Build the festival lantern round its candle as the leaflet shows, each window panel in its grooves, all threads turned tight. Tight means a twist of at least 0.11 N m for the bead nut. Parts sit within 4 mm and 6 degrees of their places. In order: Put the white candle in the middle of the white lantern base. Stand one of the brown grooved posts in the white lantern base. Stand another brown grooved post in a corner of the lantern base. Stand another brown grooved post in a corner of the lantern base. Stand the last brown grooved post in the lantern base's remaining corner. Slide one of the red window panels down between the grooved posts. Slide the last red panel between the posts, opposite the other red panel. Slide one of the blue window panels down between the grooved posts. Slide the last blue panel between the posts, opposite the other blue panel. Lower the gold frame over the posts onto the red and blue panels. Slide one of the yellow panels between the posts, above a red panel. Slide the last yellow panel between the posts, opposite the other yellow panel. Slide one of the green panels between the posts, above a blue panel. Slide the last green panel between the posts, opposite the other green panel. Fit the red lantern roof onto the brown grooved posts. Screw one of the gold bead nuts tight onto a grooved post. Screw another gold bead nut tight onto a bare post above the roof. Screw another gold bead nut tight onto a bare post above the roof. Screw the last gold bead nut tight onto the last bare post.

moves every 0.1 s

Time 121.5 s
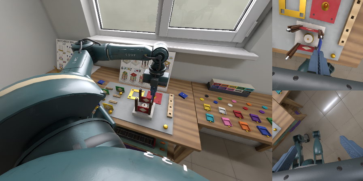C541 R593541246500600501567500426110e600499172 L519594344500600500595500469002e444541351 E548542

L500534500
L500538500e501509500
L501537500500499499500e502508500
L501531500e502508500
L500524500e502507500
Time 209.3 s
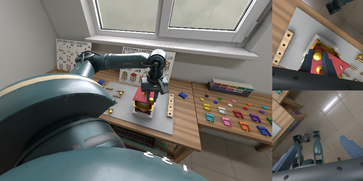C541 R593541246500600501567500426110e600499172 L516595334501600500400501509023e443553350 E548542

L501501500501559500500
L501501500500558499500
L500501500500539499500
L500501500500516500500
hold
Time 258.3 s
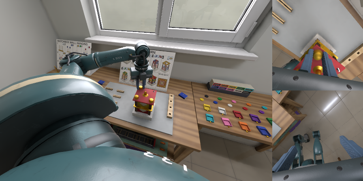C541 R593542246500600501567500426110e600499172 L503595359501600500600499507023e430553345 E548542

L500501500501559500500e499497500
L500501500501560500500
L500501500500559500500
L500501501500559500500
L500501501501560500500
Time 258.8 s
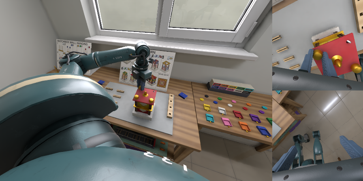C541 R593542246500600501567500426110e600499172 L503595359500600500559500419023e430552345 E548542

L500501500501559500500
L500501500501559500500
L500501501500559500500
L500501501500559500500
L501501500500559499500
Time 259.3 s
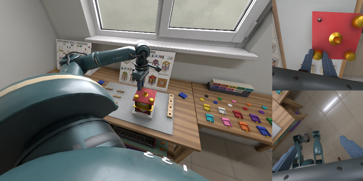C541 R593542246500600501567500426110e600499172 L503595359500600500443500418023e430552345 E548542

L501501500501560499500e499495500
L500501500501559500500
L500501501501559500500
L500501501500560500500
L501501501500558500500
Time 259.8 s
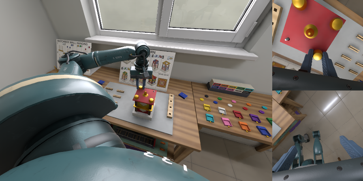C541 R593542246500600501567500426110e600499172 L503595360500600500401500516023e429551345 E548542

L501501500500539499500
L500501500500515499500
hold
L501501500
L501501500500500500510
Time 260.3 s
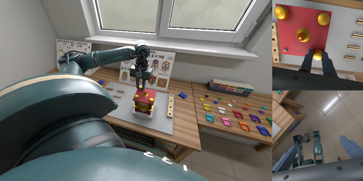C541 R593542246500600501567500426110e600499172 L503595360501600500408500539023e429551345 E548542

hold
hold
hold
L500500500501498500500
L500500500500480500500
L500500500500457499500
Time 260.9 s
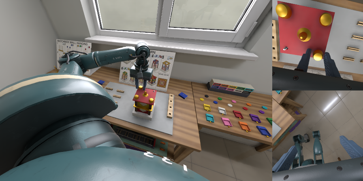C541 R593542246500600501567500426110e600499172 L503596359500600500404500528033e429551345 E548542

L500500500500445499500
L500499500499442500500
L500500500499442500500
L500500500500443500500
L500500500500442500500
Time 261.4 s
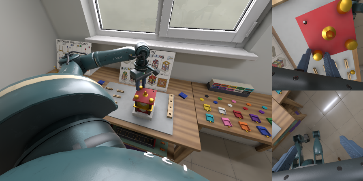C541 R593542246500600501567500426110e600499172 L503596359501600501430501429033e429552345 E548542

L500500500499442500500
L500500500499442500500
L500500500500442500500
L500500500500442500500e499497500
L500500500500442500500
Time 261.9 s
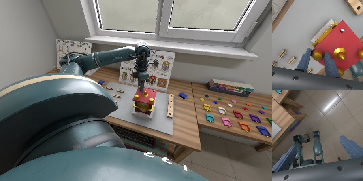C541 R593542246500600501567500426110e600499172 L503596359501600500532500405033e429552345 E548542

L500500500500442500500
L500500500499442500500
L500499500499443500500
L500500500500442500500
L500500500500442500500
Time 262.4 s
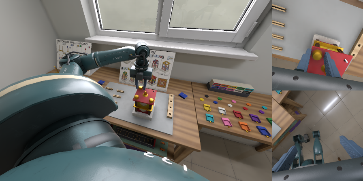C541 R593542246500600501567500426110e600499172 L503595359501600500599499485033e430552345 E548542

L500500500500442500500
L500500500500442500500
L500500500499444500467
L500500500499462500500
L500500500500485500500
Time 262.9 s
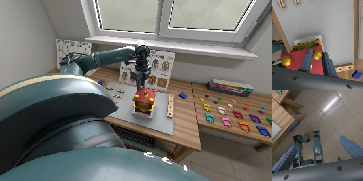C541 R593542246500600501567500426110e600499172 L503595360501600500567499574024e430553345 E548542

hold
L500500500500502500500
L500500500500520500500
L500501500500544500500
L500501500500556500500e498496500
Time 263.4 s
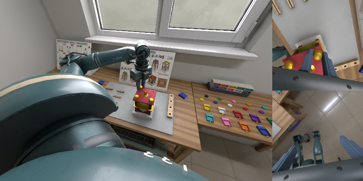C541 R593542246500600501567500426110e600499172 L503595359501600500587499550023e430553345 E548542

L500501500501558500500
L500501500501559500500
L500501500501559500500
L500501501501560500500
L500501501501559500500
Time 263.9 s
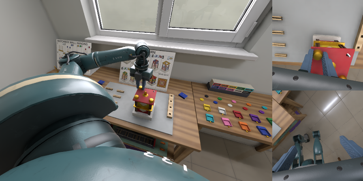C541 R593542246500600501567500426110e600499172 L503595359501600500583500444023e429552345 E548542

L500501501500559500500
L500501500500559500500
L500501500501559500500
L500501500501559500500
L500501501501560500500
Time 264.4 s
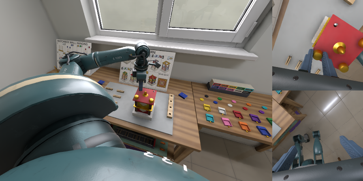C541 R593542246500600501567500426110e600499172 L503596359500600500486500401023e430552345 E548542

L500501501501559500500
L500501501501559500500
L501501501500559500500
L501501500500559500500
L500501500501559499500e497496499
